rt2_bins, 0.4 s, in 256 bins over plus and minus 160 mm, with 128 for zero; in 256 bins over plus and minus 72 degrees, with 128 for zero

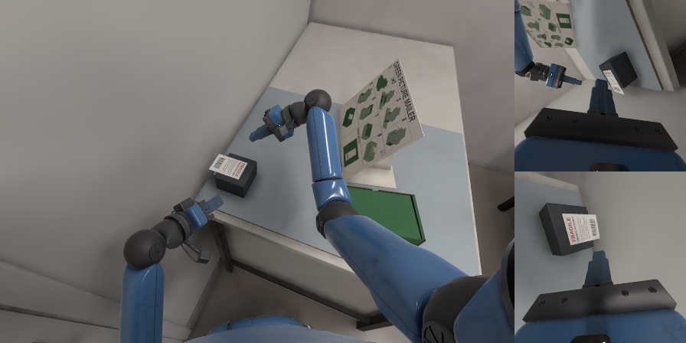R 659 -68 197, 16 76 -63, 32 56 77, 0. L 440 59 185, 67 -57 -47, 11 70 -70, 0. Base. Camera 103 -7 763, 59 -8 -80, -12 -99 0

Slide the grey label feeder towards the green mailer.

0 161 134 71 128 128 128 255 171 127 74 128 128 128 255 128 128 128
